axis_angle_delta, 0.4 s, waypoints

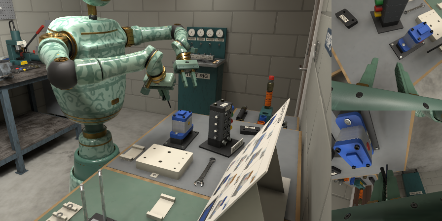R 465 -79 176, 1 56 -83, -100 -6 -5, 5. L 494 120 181, 45 -47 -76, -69 -72 4, 36. Base. Camera 908 -999 506, -41 84 -35, 90 43 0

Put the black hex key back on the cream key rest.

right position: -1.8 -1.5 -2.0; rotation: 0.27 -0.64 0.72 48.4; gripper: 0.0
left position: -4.3 -10.4 0.1; rotation: -0.42 -0.24 -0.87 33.6
base: 0.0 0.0 0.0
